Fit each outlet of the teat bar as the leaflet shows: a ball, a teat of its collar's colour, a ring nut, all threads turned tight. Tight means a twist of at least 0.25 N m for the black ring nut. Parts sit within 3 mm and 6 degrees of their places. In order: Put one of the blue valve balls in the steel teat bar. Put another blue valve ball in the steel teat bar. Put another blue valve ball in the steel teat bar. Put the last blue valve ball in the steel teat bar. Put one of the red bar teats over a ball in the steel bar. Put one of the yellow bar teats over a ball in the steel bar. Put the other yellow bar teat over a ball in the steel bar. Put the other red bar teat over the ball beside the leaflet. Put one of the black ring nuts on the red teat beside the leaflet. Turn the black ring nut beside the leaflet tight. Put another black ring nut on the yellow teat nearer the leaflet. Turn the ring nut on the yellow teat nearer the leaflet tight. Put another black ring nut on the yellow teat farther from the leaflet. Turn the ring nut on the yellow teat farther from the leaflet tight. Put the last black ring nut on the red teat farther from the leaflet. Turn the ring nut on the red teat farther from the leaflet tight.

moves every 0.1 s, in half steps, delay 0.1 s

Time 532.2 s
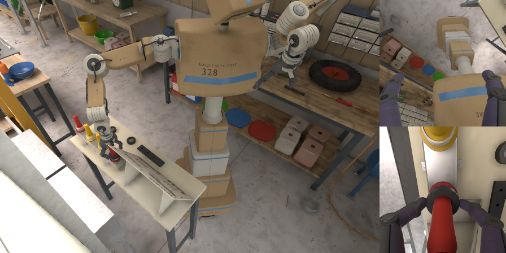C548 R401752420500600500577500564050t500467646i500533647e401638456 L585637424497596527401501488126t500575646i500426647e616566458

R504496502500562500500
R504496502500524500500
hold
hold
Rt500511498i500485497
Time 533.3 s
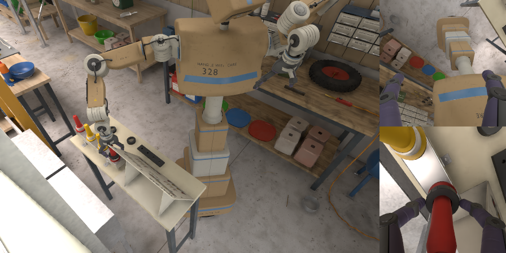C548 R401752420500600500592500539056t500463646i500536646e401638455 L586637424497596527401500488126t500575646i500426647e617566458

R502496504500394500500
R502496504498392500500i500501500
R502496502498394500500
R502496502500392500500
R502496502500394500500
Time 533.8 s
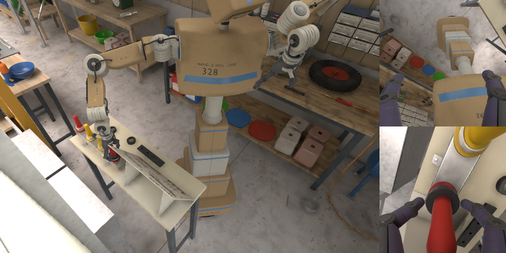C548 R401752420500600500519500598060t500461646i500538646e401638456 L585637425497596527401500488126t500575646i500426647e617566458

R502496502500394500500
R502496502500402500500
R502496502500438500500
hold
hold
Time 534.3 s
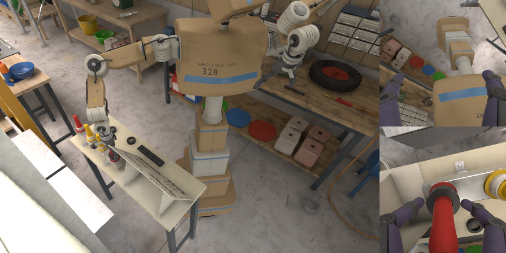C548 R401752420501600500439500579060t500461646i500538646e401638455 L585637424497596527401500488126t500575646i500426647e617566458

hold
Rt500505500i500495500
hold
Rt500505500i500495500
R504496502498502500500t500504499i500494499
R504496502498506500500t500513497i500479495
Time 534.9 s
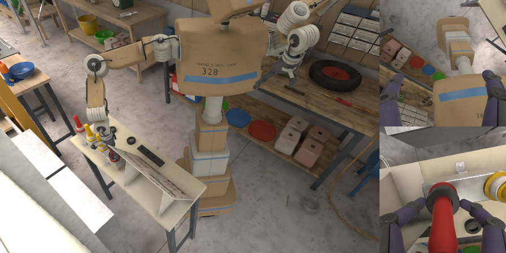C548 R401752420501600500438500578053t500465646i500535646e401638455 L585637425497596527401500488126t500575646i500426647e617566458

R502498502500518500500t500522494i500466489
R502496502500552500500t500523494i500466489
R504496502500586502500
R504496502500602502500t500520495i500470491
R502496502500606500500t500518495i500473492
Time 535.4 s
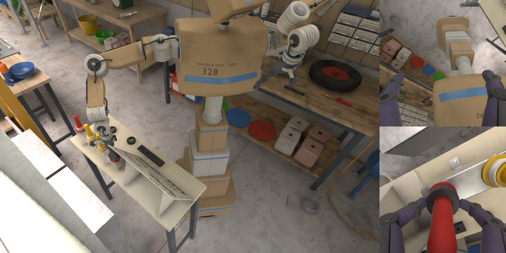C548 R401752420500600500480500598049t500467645i500533646e401638456 L585637424497596527401500488126t500575646i500426647e617566458

R502496502500606500500t500517496i500475493
R504496502500606500500t500516496i500476494
R504498502500606500500
R502496502500608500500t500515497i500477495
R504496502500608500500
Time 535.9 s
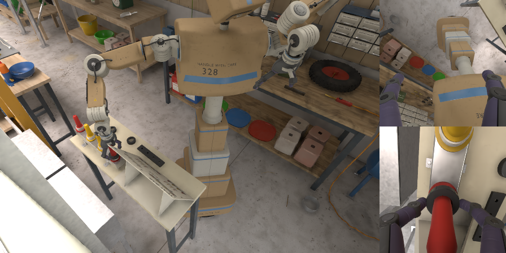C548 R401752420500600500570500571049t500467646i500533646e401639456 L585637424497596527401500488126t500575646i500426647e617566458

R504498502500598500500
R502498502500562500500i500479495
hold
Rt500514497i500480495
Ri500481495
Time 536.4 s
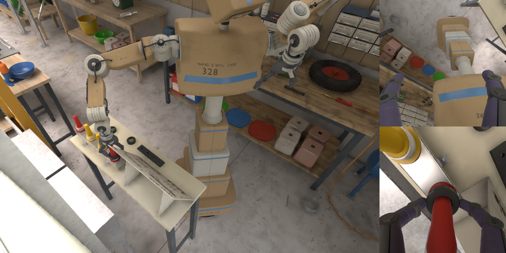C548 R401752420500600500598500522049t500466646i500533646e401639456 L585637425497596527401500488126t500575646i500426647e617566458

Rt500510498i500486497
Rt500503499i500495499
R504496502500498500500t500499500i500501500
R504496502500494500500t500497500i500503500
R502498502500484500500t500496500i500504500
R502498502500448500500
R502496502498414500500
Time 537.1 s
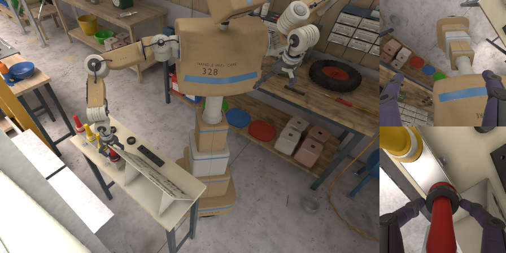C548 R401752420500600500596500528056t500463646i500536646e401639456 L585637424497596527401501488126t500575646i500426647e617566458

R502496502498396500500e501494492
R502496504500396500500i500501500
R502496502500396500500
R502496504500394500500
R502496502500394500500
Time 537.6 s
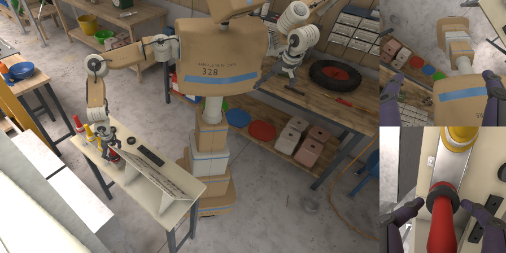C548 R401752421501600500529500596060t500461646i500538646e401638456 L585637424497596527401500488126t500575646i500426647e617566458

R502496502500394500500
R502496502500392500500
R502496502498400500500
R502496502498436500500
hold
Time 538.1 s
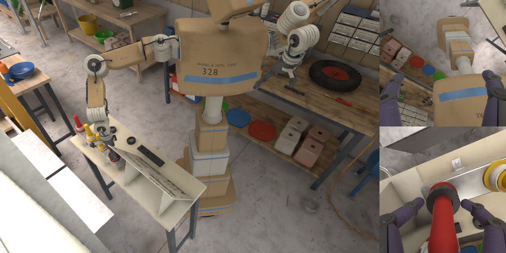C548 R401752420501600500446500584060t500461646i500538646e401638455 L585637424497596527401500488126t500575646i500426647e617566458

hold
hold
Rt500505500i500495500
hold
Rt500505500i500495500
R502498502500502502500t500501500
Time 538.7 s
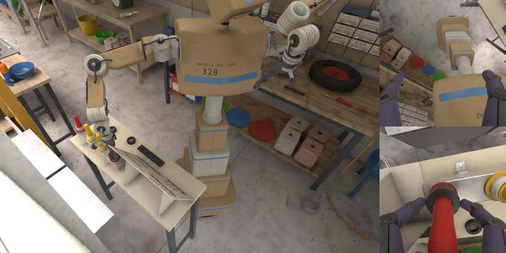C548 R401752420501600500438501579054t500465646i500535646e401638455 L585637424497596527401500488126t500575646i500426647e617566458

R502498502500508502500t500511498i500483497
R504496502500518500500t500520495i500470491
R504496502500550500500t500524493i500465488
R502496502500586500500t500520494i500469490
R502496502500602500500t500520495i500470491
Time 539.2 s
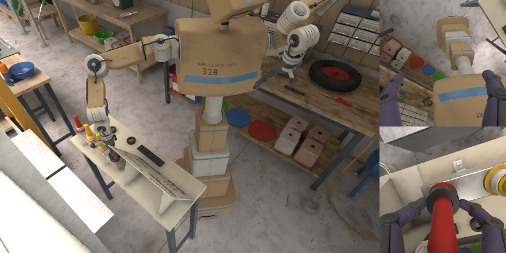C548 R401752420500600500461500592049t500467645i500533646e401639456 L585637424497596527401501488126t500575646i500426647e617566458

R504496502500606500500t500518496i500473493
R504496502500604500500t500517496i500475493
R504496502500604500500t500516497i500476494
R504496502500606500500t500515496i500477494
R504496502500606500500t500515497i500478495e503496494
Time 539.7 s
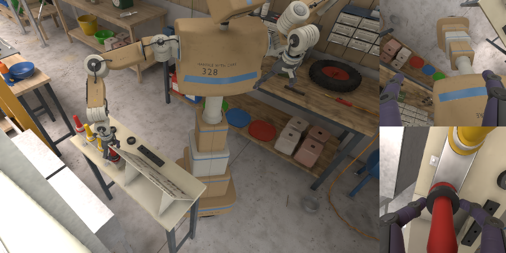C548 R401752420500600500555500584049t500467646i500533646e401639456 L585637425497596527401501488126t500575646i500426647e617566458

R504496502500606500500
R504498502500598500500t500515497i500479495
R502496502500564500500t500514497i500480495
R502496502500522500500
Ri500481495
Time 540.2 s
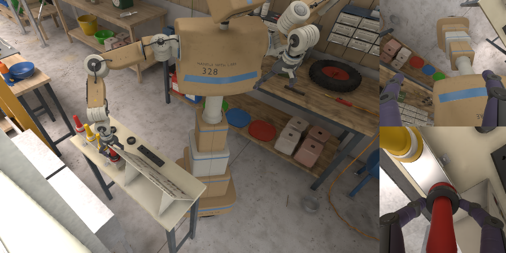C548 R401752421500600500597500523050t500466646i500533646e401639456 L585637425497596527401500488126t500575646i500426647e617565457

hold
Rt500510498i500486497
Rt500503499i500495499
R502496502500498500500t500499500i500501500
R502496502500494500500t500497500i500503500
R502496502500484500500t500496500i500504500
R502498502500450500500
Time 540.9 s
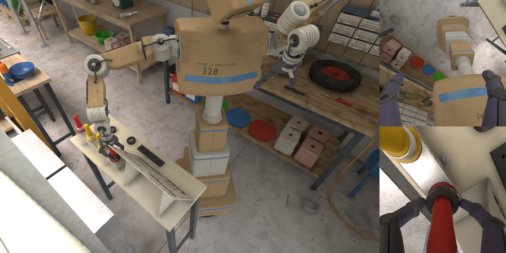C548 R401752420500600500596500528056t500463646i500536647e401639456 L585637424497596527401500488126t500575646i500426647e617565457

R502498502500414500500
R502496502498398500500
R502496502498394500500i500501500
R502496504500394500500
R502496502500392500500
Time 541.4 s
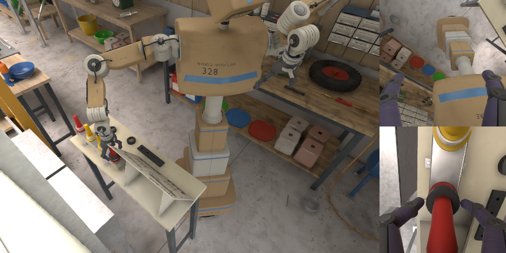C548 R401752420501600500538500592060t500461646i500538646e401639456 L585637425497596527401500488126t500575646i500426647e617565457

R502496502500396500500
R502496502500394500500
R502496502498394500500
R502496502498400500500
R502496504500436502500
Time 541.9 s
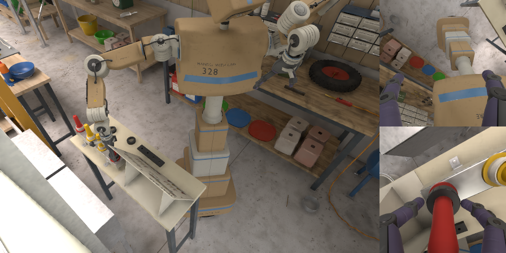C548 R401752420501600500447501585060t500461646i500538646e401639455 L585637424497596527401500488126t500575646i500426647e617565457

hold
R504496502500496500500
hold
hold
Rt500505500i500495500
R502498502500502500500
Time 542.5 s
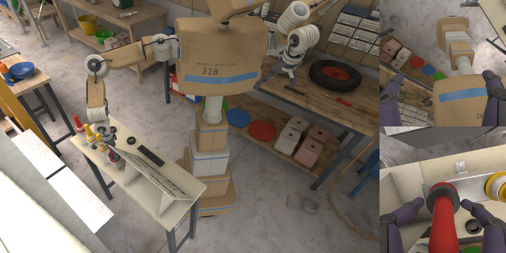C548 R401752420500600500438500579060t500461646i500538646e401639455 L585637424497596527401500488126t500575646i500426647e617565457

Rt500505500i500495500
R502496502500502500500t500502500
R502496502500506500500t500510498i500483497
R502496502498518500500t500520495i500470491
R502496502498552500500t500523493i500466488
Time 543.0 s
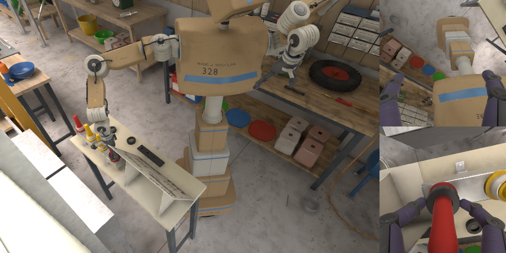C548 R401752420501600500442500581051t500466646i500534647e401639455 L585637424497596527401500488126t500575646i500426647e617565457

R502496502500584500500t500520494i500470490
R502496502500602500500t500520495i500471492
R502496502500606500500t500518496i500474493e501498494
R502496502500606500500t500517496i500475493
R504496502500606500500t500516496i500477494
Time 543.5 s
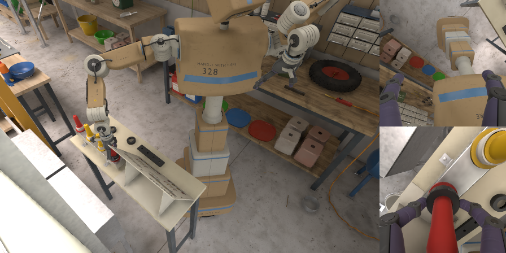C548 R401752420501600500509500600049t500467646i500533646e401639456 L585637424497596527401500488126t500575646i500426647e617566458

R504496502500604500500t500515497
R504496502500606500500i500478495
R504496502500606500500t500514497
R504496502500600500500i500479495
R502496502500564500500i500480495
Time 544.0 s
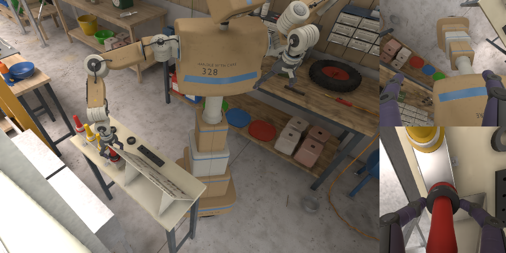C548 R401752420500600499592500540050t500466646i500533646e401639456 L585637425497596527401500488126t500575646i500426647e617566458

hold
Rt500514497
R504496502500500500500
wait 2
Rt500511498i500485497
R502496502500498500500t500504499i500495499
R502496502500494500500t500499500i500501500
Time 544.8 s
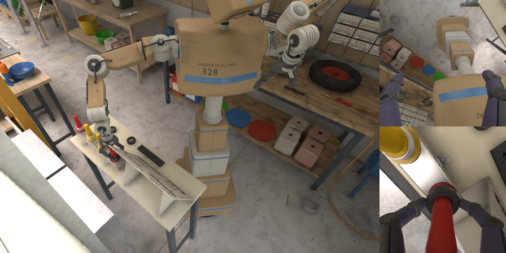C548 R401752420500600500598500522050t500466646i500533646e401639456 L585637424497596527401501488126t500575646i500426647e617566458

R502496502500482500500t500497500i500503500
R502496502500448500500t500496500i500504500
R502498502500414500500
R502498502500400500500
R502496502500394500500
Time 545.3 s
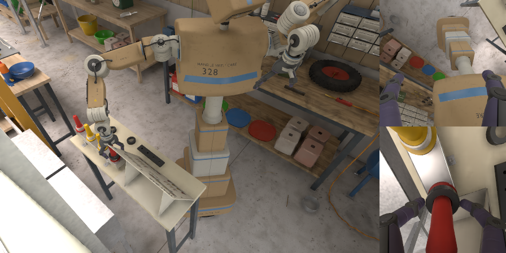C548 R401753420500600500577500563059t500461646i500537646e401639456 L585637425497596527401500488126t500575646i500426647e617566458

R502496504500394500500i500501500
R502496504500394500500
R502496502498394500500e501496492
R502496502498392500500
R502496502500392500500
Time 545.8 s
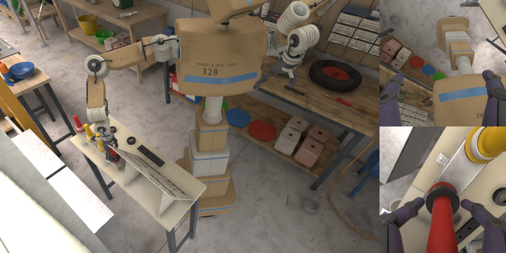C548 R401752420501600500490500599060t500461646i500538646e401638455 L585637425497596527401500488126t500575646i500426647e616566458

R502496504500402500500
R502496502500440500500
R502496502500478502500
hold
hold
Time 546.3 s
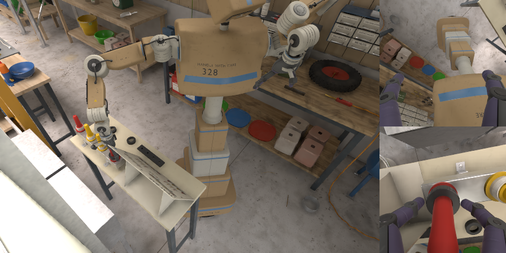C548 R401752420500600500438500578060t500461646i500538646e401638455 L585637424497596527401501488126t500575646i500426647e616566458

Rt500505500i500495500
hold
R502498502500502500500t500505500i500495500
Rt500501500i500501500
R502496502500506500500t500510498i500486497
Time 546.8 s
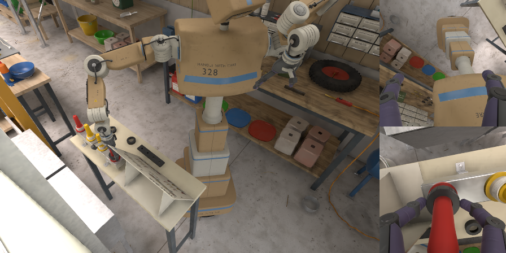C548 R401753420500600500438500579053t500465646i500535646e401638455 L585637425497596527401500488126t500575646i500426647e616566458

R502496502498518500500t500520495i500471492
R502496502498548500500t500527491i500460485
R502496502500576500500i500462486
R502496502500592500500
R502496502500594500500t500525492i500464487
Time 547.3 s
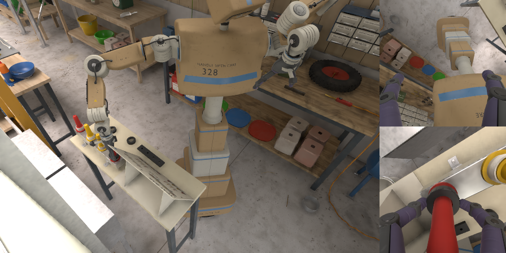C548 R401753420500600500484500599049t500468645i500533646e401639455 L585637425497596527401501488126t500575646i500426647e616566458

R504496502500594500500t500524493i500464488
R504496504500596500500i500465488
R504496504500596500500
R504496502500596500500t500523493i500466489
R504496502500596500500
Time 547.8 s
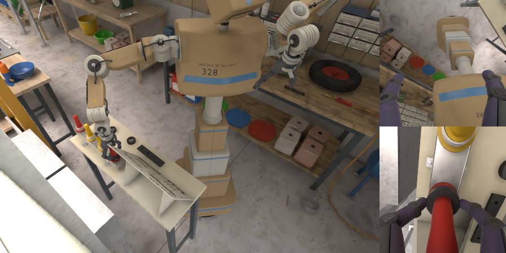C548 R401753420500600500565500576049t500467646i500533646e401640456 L585637424497596527401501488126t500575646i500426647e617566458

R504496502500592500500e503498494
R504494502500572500500
R502494504500550500500i500468490
R501496506500530500500
Rt500522494i500469490
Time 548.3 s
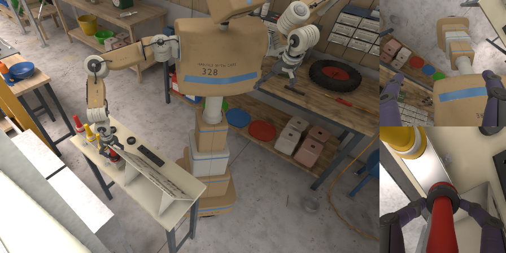C548 R401753420500600500596500529049t500467646i500533646e401639456 L585637424497596527401500488126t500575646i500426647e617566458

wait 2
Rt500517496i500476494
Rt500506499i500492499
Rt500499500i500501500
R501492506t500497500i500503500
R501480506t500496500i500505500
R502464504t500494500i500508500
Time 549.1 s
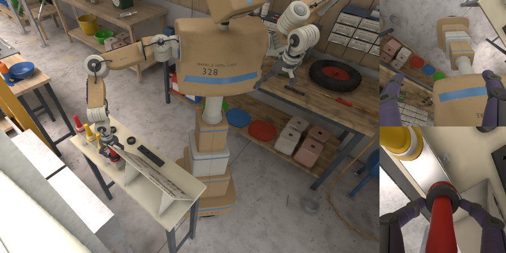C548 R401752420500600500596500527054t500464646i500535646e401639456 L586637424497596527401500488126t500575646i500426647e617566458

R502434502i500506500
R502408500i500503500
R502398502
R502398502
R502412502
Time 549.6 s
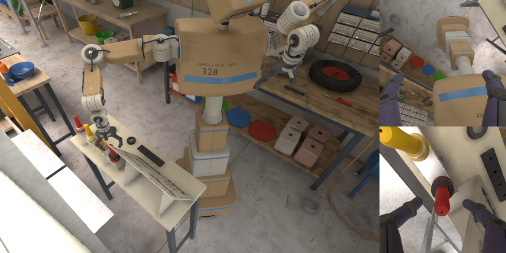C548 R401734420500600499596500527066t500458646i500541646e398631464 L585637425497596527401501488126t500575646i500426647e617566458

R502430502
R502452502
R502468502
hold
hold
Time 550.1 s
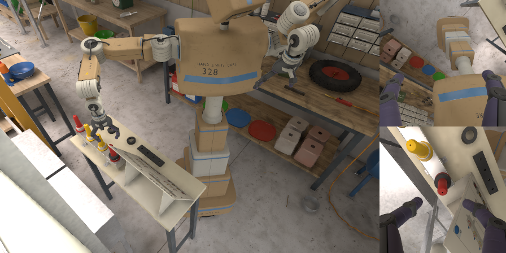C548 R401718421500600500596500527066t500458646i500541646e397628470 L585637424497596527401501488126t500575646i500426647e617566458

hold
R502496502 B499499500
B494494499
B487487497
B481480495
